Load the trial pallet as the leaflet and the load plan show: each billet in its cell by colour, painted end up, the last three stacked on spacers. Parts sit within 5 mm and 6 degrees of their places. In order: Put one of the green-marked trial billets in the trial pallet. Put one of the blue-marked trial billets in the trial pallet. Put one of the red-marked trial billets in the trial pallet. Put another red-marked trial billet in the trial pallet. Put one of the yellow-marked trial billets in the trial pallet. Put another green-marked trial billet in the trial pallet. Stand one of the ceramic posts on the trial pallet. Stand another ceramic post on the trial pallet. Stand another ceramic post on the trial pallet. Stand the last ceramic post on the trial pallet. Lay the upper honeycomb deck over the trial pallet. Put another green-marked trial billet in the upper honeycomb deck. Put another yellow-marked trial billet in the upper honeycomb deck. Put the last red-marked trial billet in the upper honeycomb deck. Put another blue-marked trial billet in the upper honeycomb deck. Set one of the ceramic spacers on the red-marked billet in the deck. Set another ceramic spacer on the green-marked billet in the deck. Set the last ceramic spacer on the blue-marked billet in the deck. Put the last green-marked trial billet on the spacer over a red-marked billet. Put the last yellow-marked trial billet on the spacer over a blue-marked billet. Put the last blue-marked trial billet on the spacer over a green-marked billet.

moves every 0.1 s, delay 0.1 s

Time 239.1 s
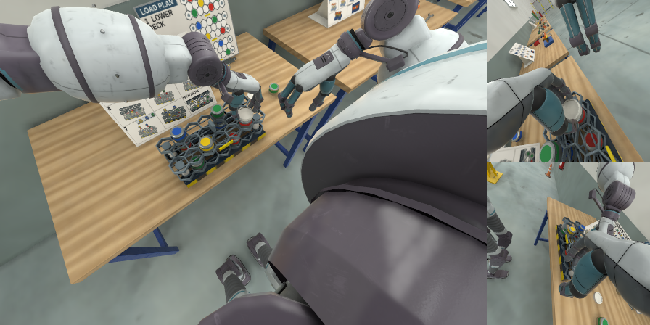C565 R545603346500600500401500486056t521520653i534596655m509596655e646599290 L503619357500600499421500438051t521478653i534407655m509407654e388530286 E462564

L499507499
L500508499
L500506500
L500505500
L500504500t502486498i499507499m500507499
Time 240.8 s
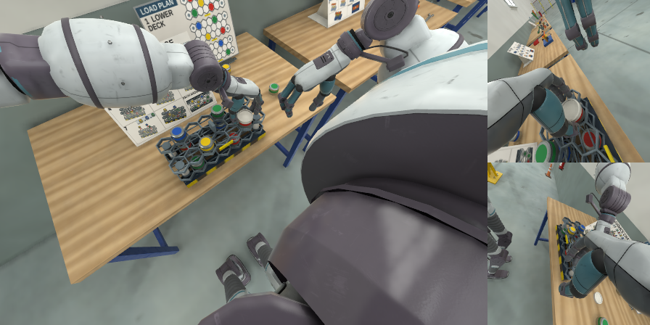C565 R546603346500600500401500486056t521520653i534596655m509596655e646599290 L503622357500600499421500438066t522485653i534399655m509399655e388532286 E462564

R499495502t500495500i499505500m500505500 L495472498e494480493
R497491506t500492500i500508500m500508500 L488464494500499500500e488475487
R492494518500501500500t500492500i500507500m500508500 L473465487500497500500e476477476
R487500531500502500500 L459472482500496500500e468480466
R483510543500503500500m500502500 L449480479499495499500e463485458
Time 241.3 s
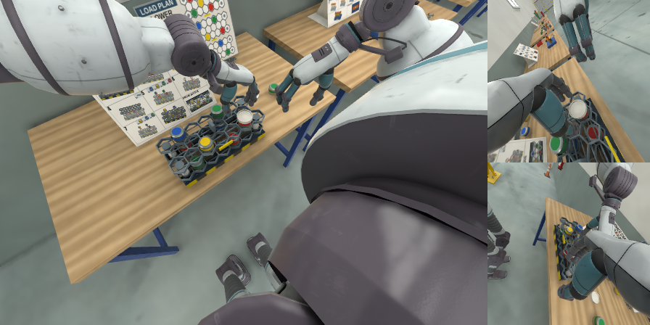C565 R543601353500600500401500487073t521511653i534604655m509605655e645595298 L493607353500600500423500436066t522485653i534399655m509399655e379522277 E462564

R480516549500503500500 L446484478499495499500e463488454
R481521552500504500500 L445489477499495500500e464493452
R481522552501504500500 L446491477499496500500e467495450
R482523552502504501500 L446491477499496500500e469496449
R482523551502504501500 L445491477499497500500e472497447
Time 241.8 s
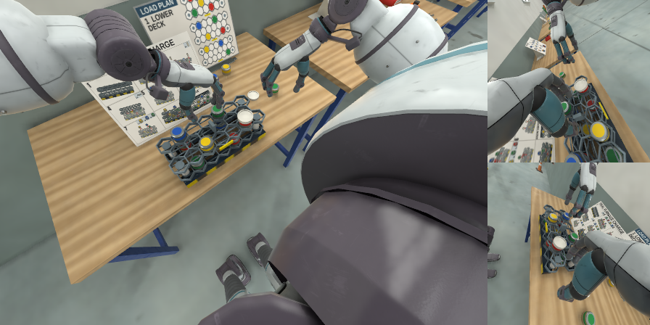C565 R533612380500600499400500494074t521510653i533605655m509605655e642585316 L463600341501600500429501429066t522485653i534399655m509399655e362518253 E462564

R481525550501504501500 L445494476499497500500e474501447
R480522550501505501500e485481534 L446492478499497501500e477500446
R482522545501505500500e486481531 L451495480499497501500e482502452
R484520540502505501500e486484526 L457495482499497500500e486502457
R486519536502504501500e484495522 L460495483e488502460
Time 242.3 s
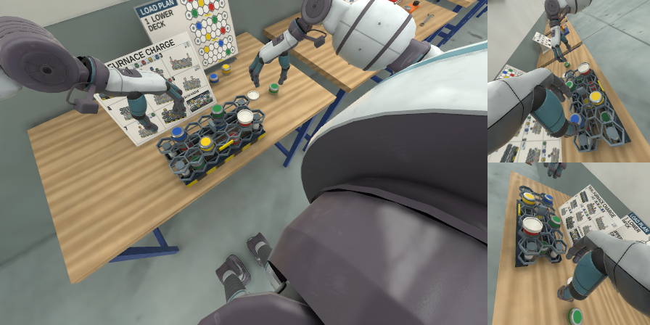C565 R525622401501600499400501501074t521510653i533605655m509605655e636574333 L441597331501600500433501426066t522485653i534399655m509399655e351519227 E462564

R485523535501505501500e478514518 L459495483499498500500e489504459
R483525536501506501500 L457494483499497501500e490505458
R482532535501506501500 L453493481500497501500e493504456
R483541531501505500500 L449494479500497500500e494505452
R486545522501504500500 L446494477499497500500e495507451
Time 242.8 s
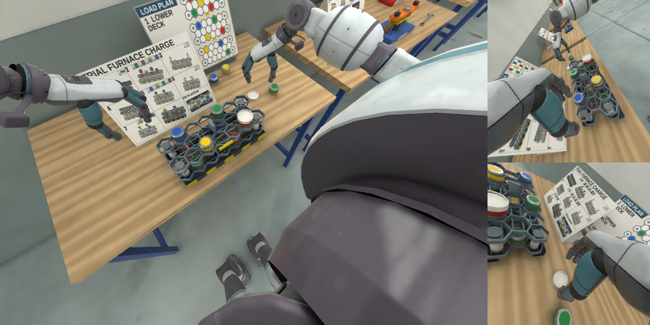C565 R517637418500600499400500510074t521510653i533605655m509605655e622586341 L418594322501600500436500423066t522485653i534399655m509399655e346521205 E462564

R490542513 L445493477499497500500e497507452
R495535505 L446494476499496500500e499507455
R498525502 L446494476500496500500e501508456
R499513500 L446495476500496500500e503507460
L446498476499496501500e504506464
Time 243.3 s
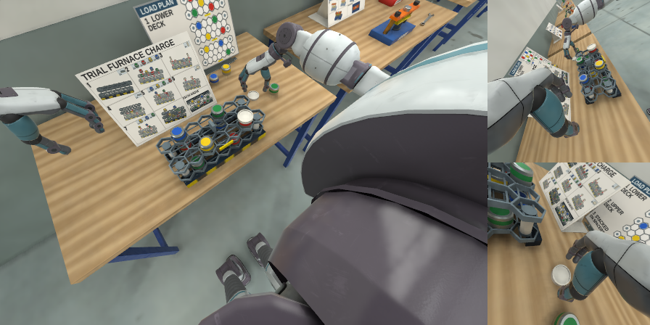C565 R514652422500600499401500511074t521510653i533605655m509605655e616594340 L391591310501600500441501419066t522485653i534399655m509399655e346525181 E462564

L451503479499497501500e504506470
L458511482499497500500e503508477
L472514488
L486515493
R500499501500501500500 L496509499
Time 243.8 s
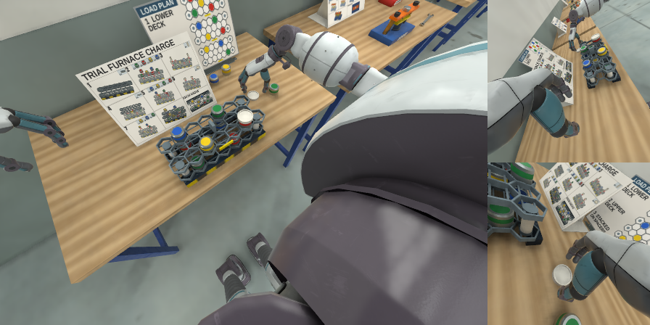C565 R514652422500600500401500511074t521510653i533605655m509605655e616594340 L373596302502600500444501417066t522485653i534399655m509399655e348529171 E462564

R501500501
hold
hold
hold
R498503499
R497506498
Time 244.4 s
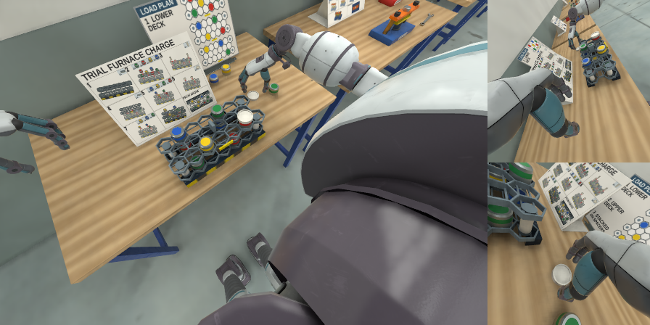C565 R514652422500600500401500512074t521510653i533605655m509605655e616594340 L373597302501600499444500417066t522485653i534399655m509399655e347529171 E462564

R497510499
R499511500t500502500i500499500m500498500
R500513500t500505500i500496500m500495500
R500513499m500495500
R499511499t500504500i500496500m500495500
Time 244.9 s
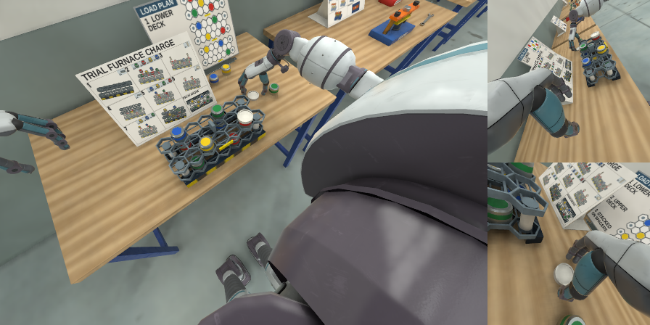C565 R513657422500600500401500512069t521513653i533602655m509602655e615597339 L373597302501600499444500417066t522485653i534399655m509399655e347529171 E462564

R500507500t500504500i500495500m500495500
R500503501i500495500m500495500
Rt500504500i500495500m500495500
Rt500504500i500494500m500495500
Rt500504500i500494500m500495500
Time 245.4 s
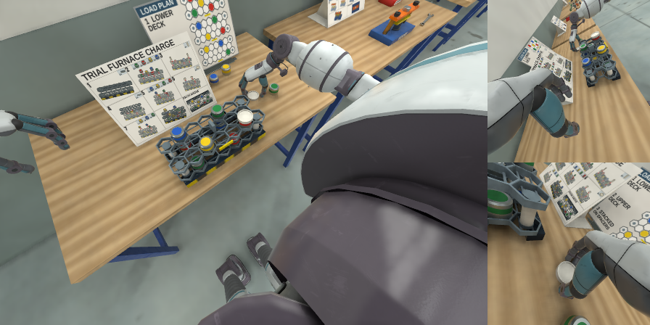C565 R513659422500600500401500512057t521518653i533596655m509595655e614598339 L373597302501600499444500417066t522485653i534399655m509399655e347529171 E462564

Rt500504500i500494500m500499500 L500500500
Rt500501500i500499500m500499500
Rt500508499i500496499m500496499
Rt501515498i499493499m500492498
Rt501520497i499490498m500490497
R500497500
R500490500t501520497i499489498m500489497
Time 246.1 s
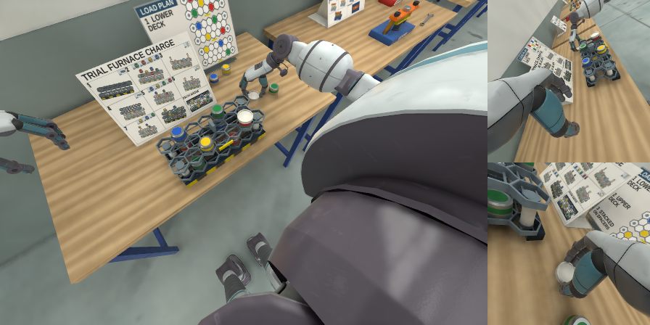C565 R513659421500600500401500512051t521521653i534592655m509592654e614598339 L373597302501600499444500417066t522485653i534399655m509399655e347529171 E462564

R499476499
R499461497
R496451492500499500500
R491447486
R484450477500498500500
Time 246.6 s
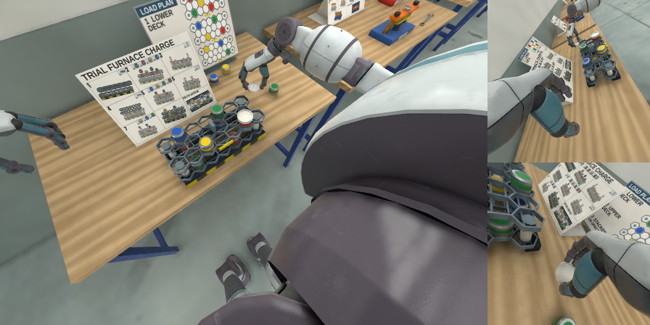C565 R511641419500600500401500512050t521520653i534591655m509591654e618590341 L373597302501600499444500417066t522485653i534399655m509399655e347529171 E462564

R477456469500497500500
R472462463499497500500
R469467461499497500500
R468471459499496500500
R467474457499495500500t502521496
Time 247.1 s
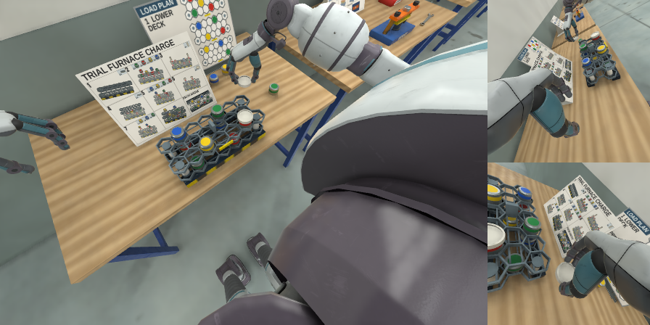C565 R498621401501600500400501506050t521520653i534591655m509591654e618585344 L373597302501600499444500417066t522485653i534399655m509399655e347529171 E462564

R467476457499494501500
R467479456500493501500
R467484454500492500500
R467489452499491500500
R472499456499491500500
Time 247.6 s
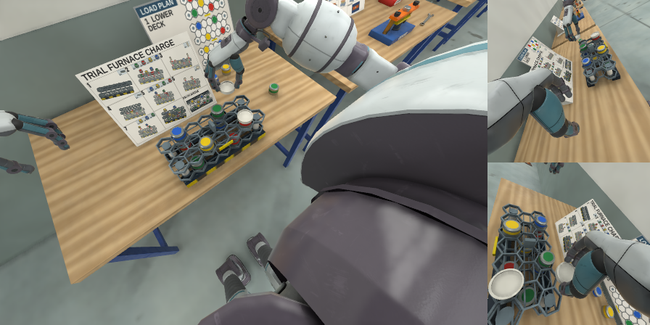C565 R480612376500600500400500492050t521521653i534591655m509591654e609590349 L373597302501600499444500417066t522485653i534399655m509399655e347529171 E462564

R479511465499492501500
R487519476499495500500
R494518488499497500500
R499512496
R500506500
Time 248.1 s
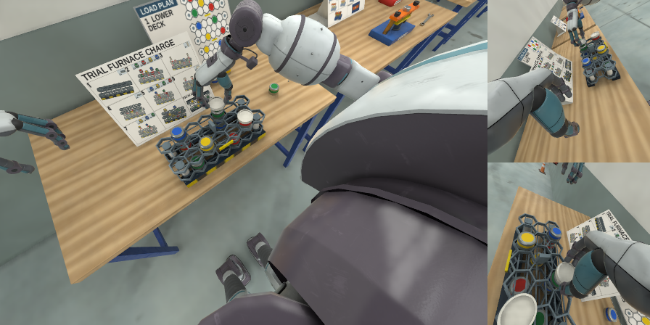C565 R475619367500600500401500486050t521521653i534591655m509591654e605595348 L373597302501600499444500417066t522485653i534399655m509399655e347529171 E462564

R500502500
hold
hold
R499501501
R499503502
R499506502
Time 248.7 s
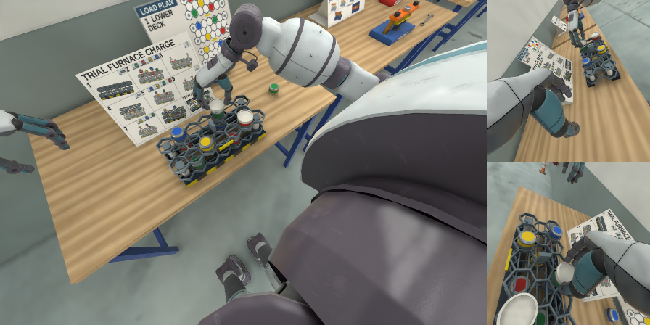C565 R475619367500600500401500486050t521521653i534591655m509591654e604596348 L373597302501600499444500417066t522485653i534399655m509399655e347529171 E462564

R499507501
R499507500
R500506500
R500505500
R501504500t502516498i499492499m500493498
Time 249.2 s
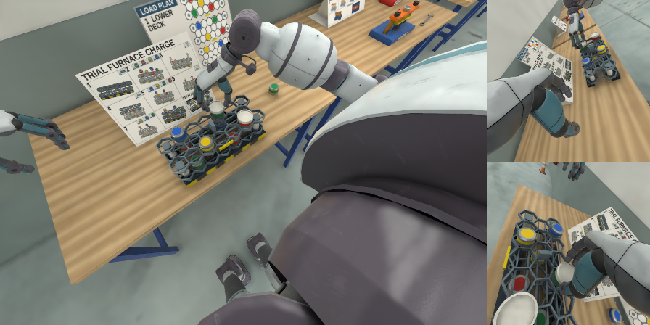C565 R474623368500600500401500486050t521521653i534591655m509591654e605597347 L373597302501600499444500417066t522485653i534399655m509399655e347529171 E462564

R500503499t501505500i500497500m500497500
Rt500499500i500501500m500501500
R500501500
Ri500501500m500501500
Rt500500499i500501500m500501500
Rt500497500i500503500m500503500
Rt500494500i500508500m500508500
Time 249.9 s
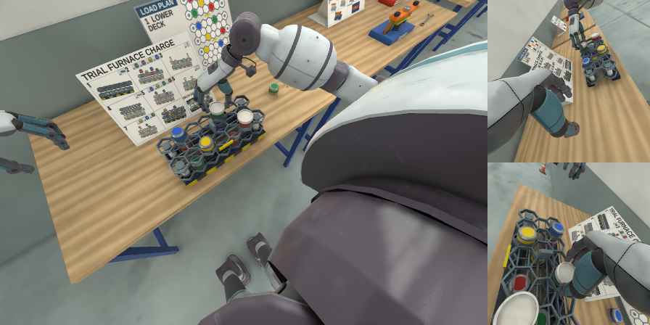C565 R475623368500600500401500486055t522518653i534593655m509593655e605597347 L373597302501600499444500417066t522485653i534399655m509399655e347529171 E462564

Rt500494500i500508500m500508500
Rt500498500i500505500
Rt500501500
R500497500
R500491500
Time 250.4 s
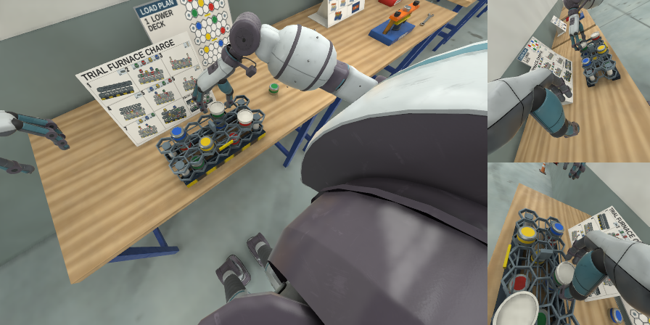C565 R475624368500600500401500486067t521514653i534601655m509602655e605597347 L373597302501600499444500417066t522485653i534399655m509399655e347529171 E462564

R500481499
R501469498
R503458496500498500500
R508452491500497500500
R511452487500497500500
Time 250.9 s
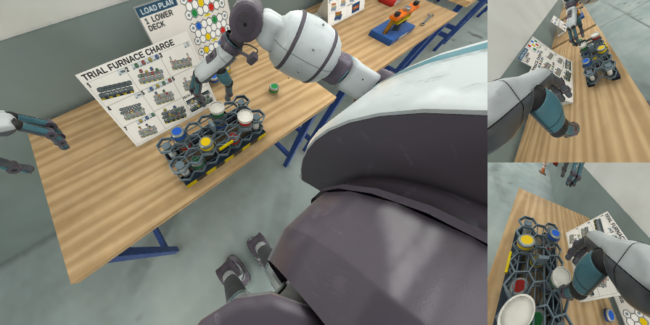C565 R475610367500600500401500484067t522514653i534601655m509602655e604591351 L373597302501600499444500417066t522485653i534399655m509399655e347529171 E462564

R513454484500499500500
R513460484499501500500
R511467486499502500500
R508479489499502500500
R505490493500502500500
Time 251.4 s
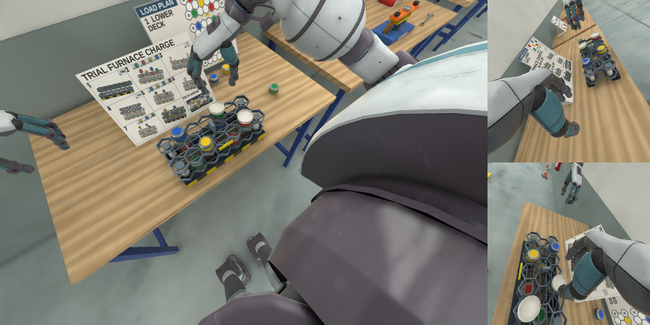C565 R481589359500600500401500484067t522514653i534601655m509602655e607582354 L373597302501600499444500417066t522485653i534399655m509399655e347529171 E462564

R503497496
hold
R500500500
hold
hold
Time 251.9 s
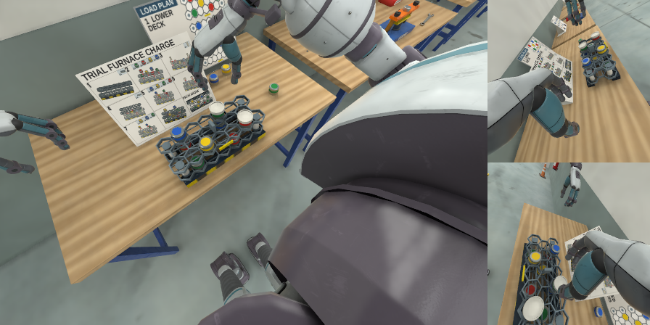C565 R482588358500600500401500486067t522514653i534601655m509602655e609582353 L373597302501600499444500417066t522485653i534399655m509399655e347529171 E462564

hold
B506500500
B517501500
B531503500
B543504500
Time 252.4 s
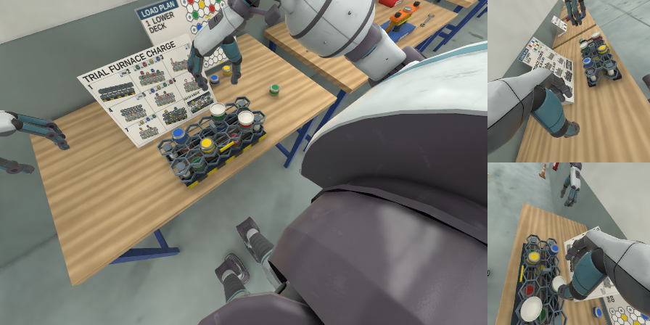C565 R482587358499600501401499486067t522514653i534601655m509602655e607582355 L372596302500600500444500417066t522485653i534399655m509399655e346529172 E462564

R494503505499500499500 B554504500
B562504500
B567505501
B569506501
B570506501
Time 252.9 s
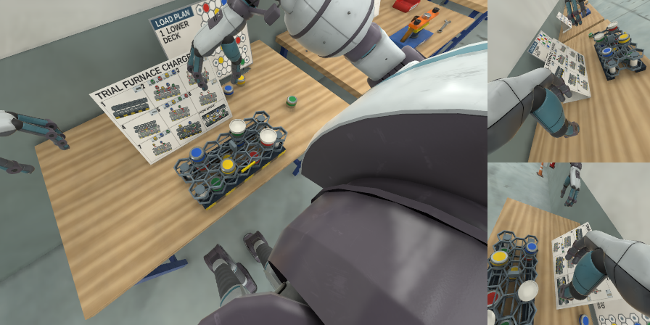C565 R482588358500600500401500486067t522514653i534601655m509602655e610582351 L373597302501600499444500417066t522485653i534399655m509399655e350529168 E462564

B567505500
B563504500
B555504500
B546504500
B534503500
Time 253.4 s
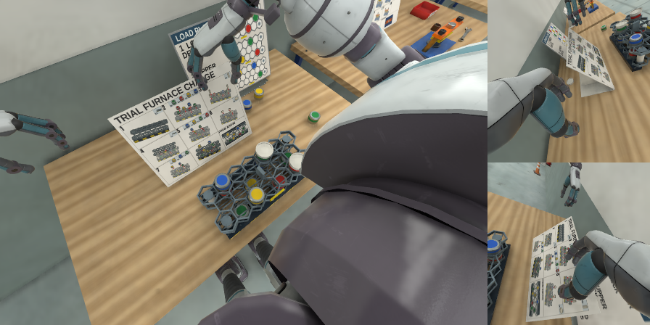C565 R482588358500600500401500486067t521514653i534601655m509602655e610582351 L373597302501600499444500417066t522485653i534399655m509399655e349529168 E462564

B521502500
hold
hold
hold
hold
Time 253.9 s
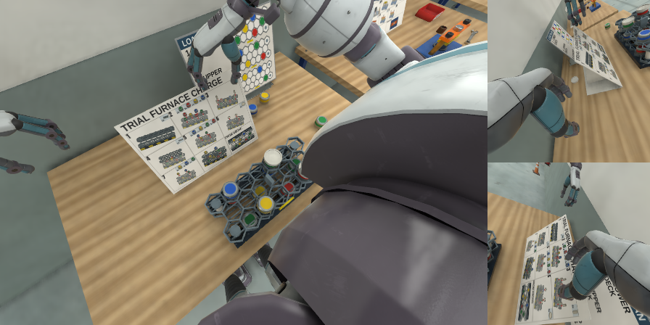C565 R482588358500600500401500486067t522514653i534601655m509602655e608582354 L373596302501600499444500417066t522485653i534399655m509399655e347529171 E462564

hold
hold
hold
hold
hold
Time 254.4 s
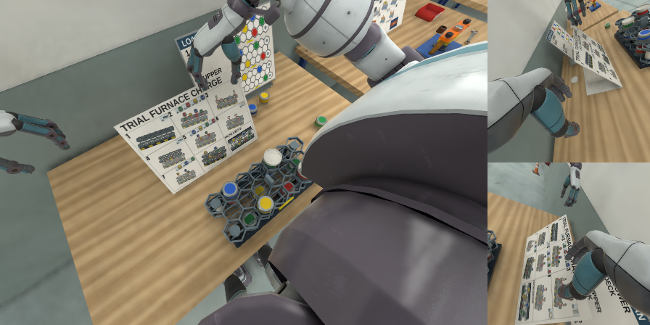C565 R482588358500600500401500486067t522514653i534601655m509602655e609582353 L373597302501600499444500417066t522485653i534399655m509399655e348529171 E462564

hold
L500499501
L500496503t500503500i500497500m500496500
L502492506500501500500t500504500i500496500
L508493515500503500500
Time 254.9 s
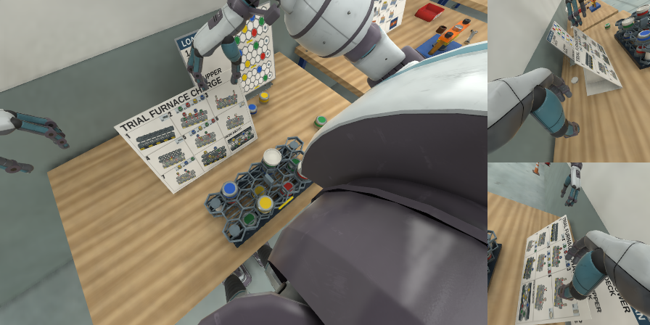C565 R482588358500600500401500486067t522514653i534601655m509602655e608582353 L373595303501600499444500417071t522487653i534396655m509396655e347529172 E462564

L515499526500505500500
L521509536500507500500e494498544
L525517543500508500500e495500551
L527522544500508500500e497504554
L528522543501508501500e500507554
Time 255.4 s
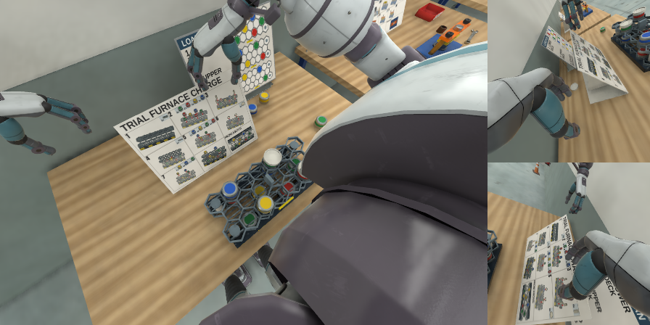C565 R482587358500600500401500486067t522514653i534601655m509602655e608582353 L383599320501600499435500424074t522489653i534395655m509395654e345528193 E462564

L529524540501508501500e502509553
L530525540501508500500e504511553
L530525540501508500500e507512552
L530526540501508500500e509514551
L531525540501508500500e512515551
